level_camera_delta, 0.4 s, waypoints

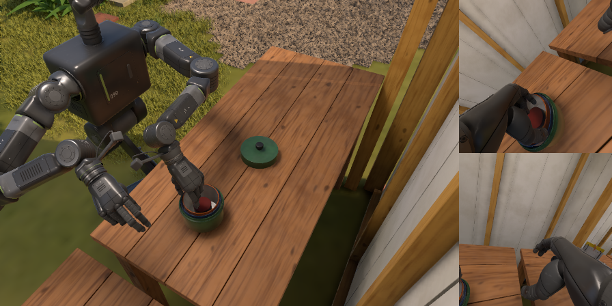R -244 705 442, 48 87 -15, 44 -38 -81, 73, tips 15 3 124, 24 91 126, 6 91 125, -10 40 66, -22 39 60. L -149 827 580, -1 100 1, -73 -1 68, 37, tips 15 -12 124, 15 -83 126, 6 -44 74, -10 -41 66, -21 -39 59. Base. Camera 1792, -2 73 68, 100 3 0

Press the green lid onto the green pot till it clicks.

R500500500500500500501t500500500i500500500m500500500r500500500l500500500 L531465541476490494499t500500500m500500501r500501500l500500501 B500500500
